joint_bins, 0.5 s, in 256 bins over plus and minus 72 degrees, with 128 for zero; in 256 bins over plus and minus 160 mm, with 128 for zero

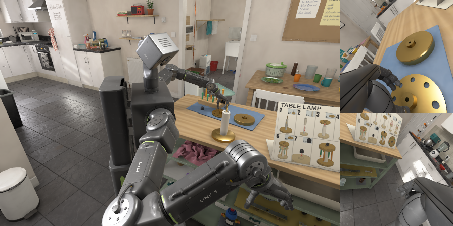R joints -64 60 92 126 90 -81 7, 313 -473 1024, 0 0 -100, 100 0 0, 81, tips 13 -10 103, 18 89 104, 3 90 105, -11 90 102, -24 88 86. L joints 106 67 -124 86 91 -35 11, 582 400 879, 0 0 -100, -98 18 0, 39, tips 13 -13 105, 20 -65 105, 5 -65 105, -8 -34 55, -18 -33 49. Torso joints 659. Base. Camera 10 -772 1476, 14 88 -45, 99 -16 -1

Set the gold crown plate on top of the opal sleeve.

128 128 128 128 128 128 128 255 128 128 128 128 128 128 128 128 128 128 128 128 128 128 128 117 127 133 126 124 133 129 98 128 123 128 127 132 128 129 132 128 128 128 128 128 128 128 128 128 128 128
